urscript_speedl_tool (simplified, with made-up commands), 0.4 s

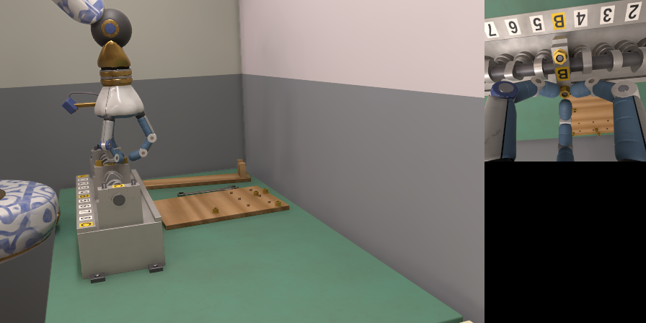R -241 204 956, 0 100 0, 31 0 95, 17, tips 0 -17 132, 14 8 133, -14 9 132. Base. Camera 353, -1 22 98, 100 4 0

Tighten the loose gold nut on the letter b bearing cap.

speedl(in_tool([0.000, 0.000, 0.001, 0.00, 0.00, -0.88]), a=5)
rq_move(242)
set_thumb([0.000, 0.015, 0.000])
set_index([-0.004, -0.004, 0.000])
set_middle([0.014, -0.007, 0.001])
set_base([0.000, 0.000, 0.000])
